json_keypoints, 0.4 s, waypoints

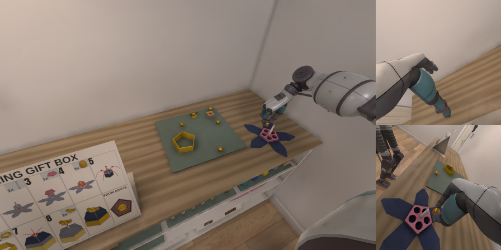R 566 -660 907, 1 1 -100, 17 98 1, 7, tips 22 38 153, 24 75 155, 9 56 79. L 713 370 1197, 0 0 -100, -100 0 0, 119, tips 22 14 152, 30 -130 154, 6 -130 154. Base. Head -24 44. Camera 181 -33 1465, 66 -29 -69, -41 -91 0
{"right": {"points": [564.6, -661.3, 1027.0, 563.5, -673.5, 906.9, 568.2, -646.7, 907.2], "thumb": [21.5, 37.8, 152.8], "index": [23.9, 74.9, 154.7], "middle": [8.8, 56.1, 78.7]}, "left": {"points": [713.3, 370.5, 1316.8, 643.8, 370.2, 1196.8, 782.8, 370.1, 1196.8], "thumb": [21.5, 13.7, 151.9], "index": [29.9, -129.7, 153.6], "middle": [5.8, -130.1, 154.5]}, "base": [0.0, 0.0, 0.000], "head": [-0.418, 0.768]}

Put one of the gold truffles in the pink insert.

{"right": {"points": [561.1, -675.0, 1000.3, 559.2, -684.3, 880.3, 562.4, -664.6, 880.3], "thumb": [22.3, 43.7, 151.9], "index": [24.8, 68.5, 152.8], "middle": [8.8, 56.2, 78.8]}, "left": {"points": [713.8, 370.2, 1316.7, 644.3, 370.0, 1196.8, 783.3, 370.0, 1196.7]}, "base": [0.2, 0.0, 0.000], "head": [-0.417, 0.767]}
